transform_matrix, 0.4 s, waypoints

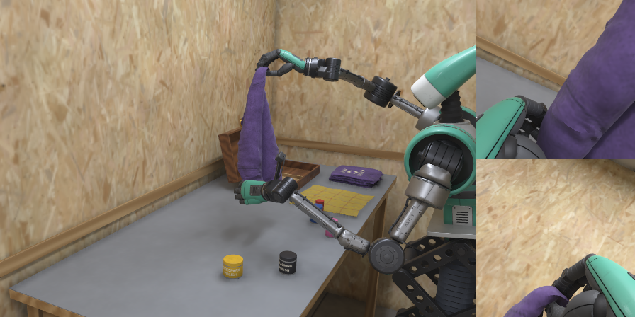R 621 159 538, 80 28 -54, 50 18 84, 0, tips 18 47 121, 20 63 127, 4 60 127, -12 53 122, -28 54 109. L 609 214 158, 31 -85 -42, -94 -34 0, 58, tips 15 -8 125, 21 -78 125, 4 -83 126, -12 -82 122, -28 -86 109. Base. Camera -42 1619 690, 44 -86 -26, -89 -46 2
right matrix: -0.335 0.504 0.796 0.621 0.942 0.181 0.282 0.159 -0.002 0.844 -0.536 0.538; gripper: 0.000; thumb: 0.018 0.047 0.121; index: 0.020 0.063 0.127; middle: 0.004 0.060 0.127; ring: -0.012 0.053 0.122; little: -0.028 0.054 0.109
left matrix: 0.146 -0.941 0.306 0.609 -0.397 -0.339 -0.853 0.214 0.906 0.003 -0.423 0.158; gripper: 0.058; thumb: 0.015 -0.008 0.125; index: 0.021 -0.078 0.125; middle: 0.004 -0.083 0.126; ring: -0.012 -0.082 0.122; little: -0.028 -0.086 0.109
base: 0.000 0.000 0.000

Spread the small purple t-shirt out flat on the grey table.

right matrix: -0.335 0.504 0.796 0.621 0.942 0.180 0.282 0.159 -0.001 0.845 -0.535 0.538; thumb: 0.019 0.069 0.109; index: 0.020 0.042 0.118; middle: 0.005 0.048 0.121; ring: -0.012 0.054 0.122; little: -0.028 0.055 0.109
left matrix: 0.137 -0.942 0.307 0.608 -0.404 -0.336 -0.851 0.214 0.905 -0.008 -0.426 0.158; gripper: 0.044; thumb: 0.015 -0.014 0.125; index: 0.021 -0.070 0.125; middle: 0.004 -0.074 0.126; ring: -0.012 -0.074 0.122; little: -0.027 -0.078 0.109
